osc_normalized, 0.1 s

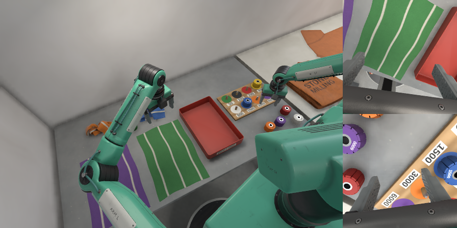R 361 -594 88, 0 0 -100, 82 57 0, 68. L 568 -15 317, 0 0 -100, 0 -100 0, 110. Base. Camera 132 204 957, 50 -32 -80, -63 -77 -9

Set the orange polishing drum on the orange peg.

[-0.097, 0.086, 0.003, 0.000, 0.000, 0.000, -0.24, 0.000, 0.000, 0.000, 0.000, 0.000, 0.000, -1.00, 0.000, 0.000, 0.000]
